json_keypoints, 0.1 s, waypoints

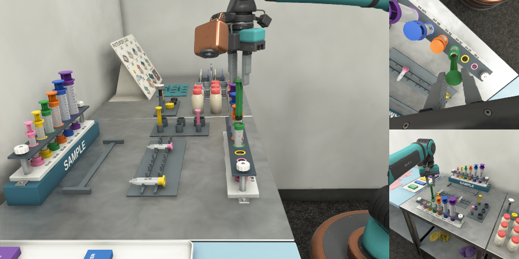R 573 -98 242, 0 0 -100, -51 86 0, 24. Camera 941 641 430, -29 -88 -36, -94 33 -4
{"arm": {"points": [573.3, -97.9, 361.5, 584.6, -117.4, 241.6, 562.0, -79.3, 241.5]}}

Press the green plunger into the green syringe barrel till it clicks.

{"arm": {"points": [573.8, -98.4, 346.8, 578.6, -107.7, 226.8, 568.1, -90.2, 226.8]}}
